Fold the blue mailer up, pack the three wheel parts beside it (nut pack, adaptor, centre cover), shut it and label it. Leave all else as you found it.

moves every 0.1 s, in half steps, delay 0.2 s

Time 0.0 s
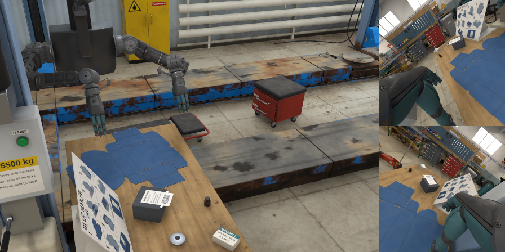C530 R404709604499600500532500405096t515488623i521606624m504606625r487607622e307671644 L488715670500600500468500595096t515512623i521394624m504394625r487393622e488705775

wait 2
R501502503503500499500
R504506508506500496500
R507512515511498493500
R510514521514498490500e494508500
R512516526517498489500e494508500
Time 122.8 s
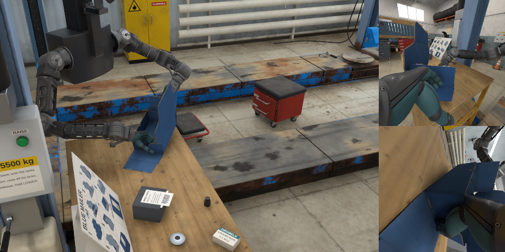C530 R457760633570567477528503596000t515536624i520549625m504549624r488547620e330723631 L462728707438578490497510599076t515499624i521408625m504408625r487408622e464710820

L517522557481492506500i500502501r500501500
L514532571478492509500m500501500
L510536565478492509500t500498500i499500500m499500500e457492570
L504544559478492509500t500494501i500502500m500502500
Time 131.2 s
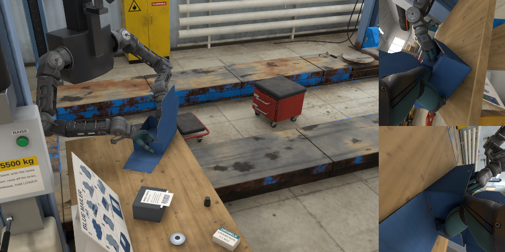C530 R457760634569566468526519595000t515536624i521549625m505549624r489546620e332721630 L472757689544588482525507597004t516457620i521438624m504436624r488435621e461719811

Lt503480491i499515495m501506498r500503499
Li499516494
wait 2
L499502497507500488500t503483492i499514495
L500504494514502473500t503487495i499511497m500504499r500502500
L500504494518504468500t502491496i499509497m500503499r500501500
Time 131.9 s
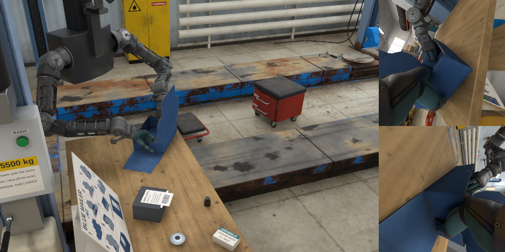C530 R457760634569566468526519595000t515536624i521549625m505549624r489546620e332721630 L472757689545588483525506597004t516456621i521438625m504437624r488436621e461719810

L499508496520504469500t501492497i499507497m500502499
L499510497520502469500t501493498i499506498m500501500r500501500
L499514497519502471500t501494498i500505499m500499500
L500522500518504475500i500504500m500500501
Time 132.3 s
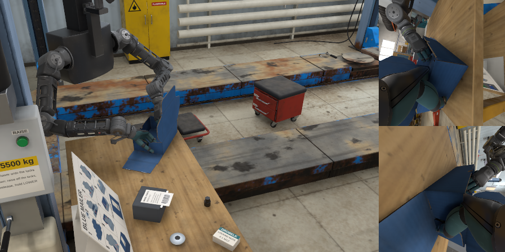C530 R457760633568566468526519595000t515536624i521549625m505549624r489545620e332721630 L472757688563577492527488595005t516459622i521439624m504438624r488437621e461721803

Rt499530486i498480489m499500500r500497498 L499526502518504479500i500503499
L499526504513502488500t499493498i500505499
Ri498481490 Lt499494498
Rt500529487i498483491m501495497r500499500
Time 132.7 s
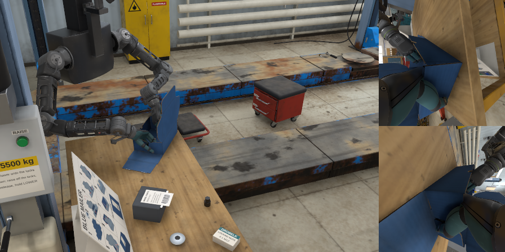C530 R457760634568566468526519595000t515536624i521549625m504549624r488545619e331721630 L473758688574567498527473592007t517460622i521438625m504438625r488438621e461721798

Lt499494498
Rt499530486m500497498 L500516506497494497500m500499499
L500508506490494503500t499494498
Rm500499499r501498499 L500506506494496500500m500499500
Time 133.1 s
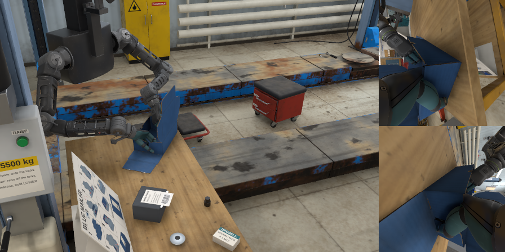C530 R457760634569565468526519595000t516536624i521549625m505548623r488545620e331721630 L473758687573568497528474592007t517461623i521439625m504438625r488438621e461721799

L501506504497498497500
hold
L501506504t500494498i500504498
Rt499522491i498486493 Lt501491497i500506498m500501500
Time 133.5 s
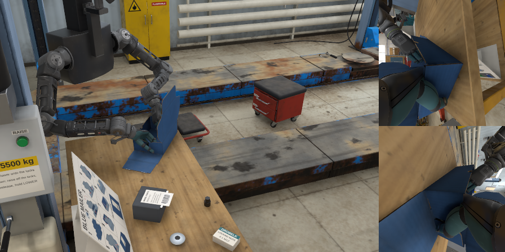C530 R457760633569565468526519595000t516536624i521549625m505548623r488545620e331721630 L473758688571570495526480594008t516461623i521439625m504437624r488438621e461721801

R497506503t499508498i499495498m500499500r500499500 L503506503498502499500t502481492i499512495m500504498r500502500
R497504503t500499500i500501500m500501500r500501500 L506506502494504500500t502475488i499516494m500506497r500503499
R497502503500498500500t500497500i500503500m500504500r500504500 L506506502t502475488
R500500500t500496499i500506500m500506500r500506500 Lt502475488m500504499r500502499
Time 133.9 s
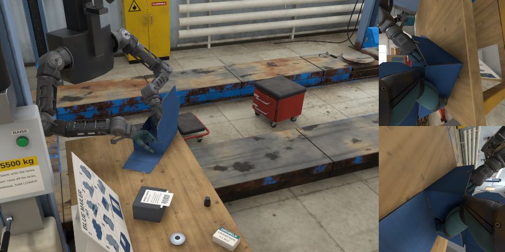C530 R457760634569565468526519595000t516535625i521549625m505548623r488545620e331721630 L473758687571570493527482595005t517460623i521440625m504440623r488439621e461721802

R502496501t499490499i501517500m500515501r499519501 Li499516494r500501500
R500490500t499494500m500510502r500511501
R495474502t499487500i500515501m500514502r500512501
R490456503502500501500i499507501r500510501 Lr500501500
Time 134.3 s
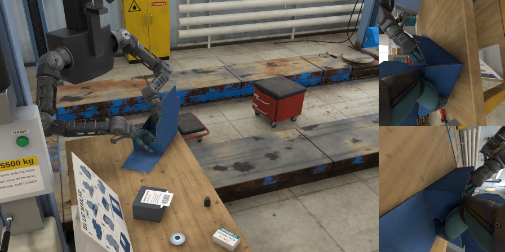C530 R457759634569565468525519595020t515526624i522563625m505561624r488560621e331721630 L473758687571570493527482595004t517459622i520440625m504441623r488441620e461721802

R487444500512502509500i499506500m499510500r500511501
R487438495522504516500t500497500i499504500r499510500
R485436488532506524500t500497500i500506500m500507500r500508500
R481436482533506527500t500496500i500506500m500507500r500508500 L503506503
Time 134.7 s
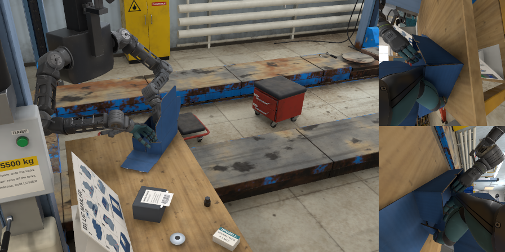C530 R454748634564572473526513596039t515517624i521571625m504571625r488571622e331717626 L473758687571570492528482594004t517459622i520440625m504441623r488442620e461721802

R470448470513502517500t500498500i500506500r500506500 L503506503494500498500
R459462460487496506500t500497500i500506500m500506500r500506500 L502506505491500501500
R447476453476492502500r500504500 L499506508489502502500
R443482447472492500500t500495500i500505500m500505500r500505500 L502506507489502500500
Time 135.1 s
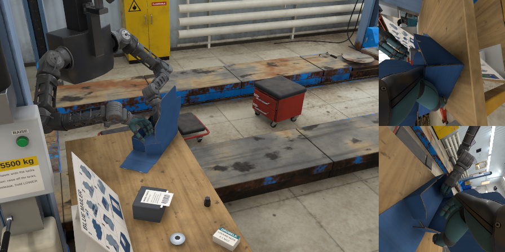C530 R447736628554581479526508596049t515514624i521579625m504579625r488579622e331711622 L474758687570571490528486595004t516459622i520440625m504440623r488441620e460721803

R437490441464490500500i500504500m500504500r500504500 L502506507489500500500
R431496439455486501500t500495500i500505500m500505500r500505500 L501506504487500502500
R428502440452482502500t500496500i500504500m500504500r500504500 L500506506487500500500
R427506443451480501500t500495500i500505500m500505500r500505500 L502506507489500500500
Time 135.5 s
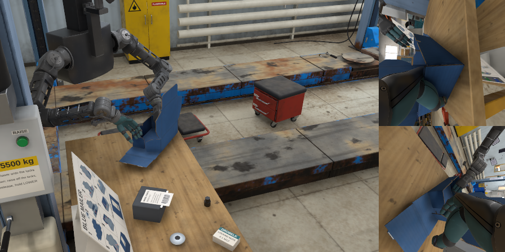C530 R433733614557573462518534592059t515510624i521584625m504584625r488585622e318703619 L474758688568572484528494596004t516459622i520440625m504440623r488441620e459721808

R427506450451480501500t500495500i500504500m500504500r500504500
R433506461454482502500i500503500m500503500r500503500 L499506502497500497500
R460504477471490502500 L499506502
hold
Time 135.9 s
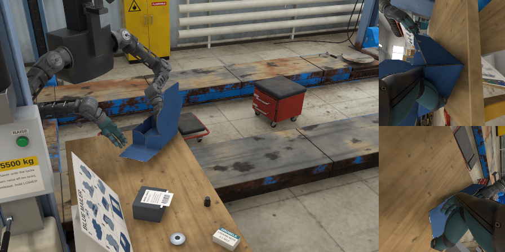C530 R418734603563557447505565576070t515504624i521589625m504589625r488590622e302691618 L474758688567572481528499596004t516459622i520440625m504440623r488441620e459721810

L501508504499500497500
R501500503500500500500
R495508502497498501500t500501500i500499500m500499500r500499500
R474542507487492502500
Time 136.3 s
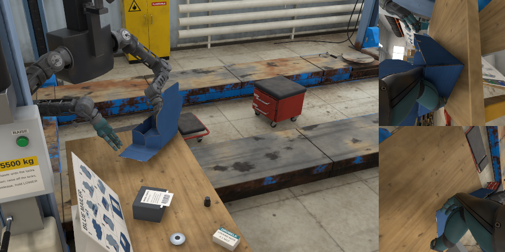C530 R417734602563555446504568573071t515504624i521590625m504590625r488590622e300689618 L474758688567572481528500596004t516459622i520440625m504440623r488441620e459722810

R457576514477484500500t500503500r500498500
R462574516472480500500t501507500i500497500m500498500r500498500
R481552512470478500500t500503500i500497500m500497500r500497500
R506526502470478493500t500506500i500496500
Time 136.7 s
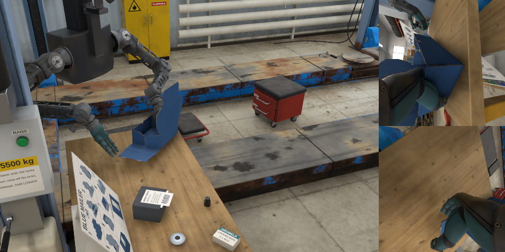C530 R410746604569547445497578562067t515506624i521588625m504589625r488588622e294685620 L474758688567572481528500596004t516459622i520440625m504440623r488441620e459721810

R527506495471476487500t500501500i500497500m500496500r500497500
R559494485469474485500t500505500m500499500
R578486479470476483500t500506500i500498500m500499500
R558480487475480487500t500504500 L502508501507500494500
